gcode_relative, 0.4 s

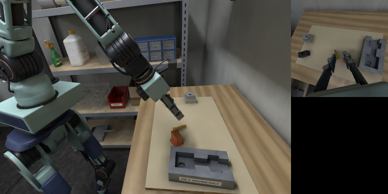R 558 130 132, 38 36 -85, 69 -73 0, 30. Camera 668 -305 459, -39 77 -50, 91 40 -10

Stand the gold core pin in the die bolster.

G91 G1 X3.8 Y17.2 Z-16.5 A-11.2 B11.7 C0.6 S52.3
